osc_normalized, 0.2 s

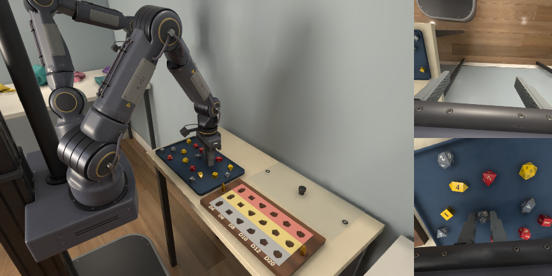R 448 -124 816, 0 0 -100, 9 100 0, 22. L 371 330 1038, 0 0 -100, 0 100 0, 110. Base. Camera 32 -793 1363, 46 74 -49, 84 -53 -2

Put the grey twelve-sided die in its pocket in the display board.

[-0.006, -0.039, 0.137, -0.001, 0.002, -0.055, 1.00, 0.000, 0.000, 0.000, 0.000, 0.000, 0.000, -1.00, 0.000, 0.000, 0.000]
